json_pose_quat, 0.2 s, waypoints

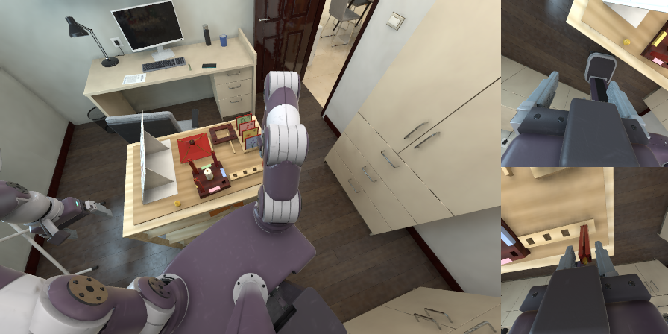R 349 -424 161, -1 1 -100, -36 -93 0, 40. L 392 290 365, 0 0 -100, 0 -100 0, 94. Base. Head -38 60. Camera -5 -42 912, 39 -31 -87, -61 -79 0
{"right": {"position": [0.349, -0.424, 0.161], "rotation": [0.003, -0.984, 0.181, 0.005], "gripper": 0.040}, "left": {"position": [0.392, 0.290, 0.365], "rotation": [0.002, -1.000, 0.002, -0.001], "gripper": 0.094}, "base": [0.000, 0.000, 0.000], "head": [-0.662, 1.046]}

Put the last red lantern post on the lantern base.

{"right": {"position": [0.348, -0.424, 0.161], "rotation": [0.002, -0.984, 0.181, 0.004], "gripper": 0.009}, "head": [-0.660, 1.046]}
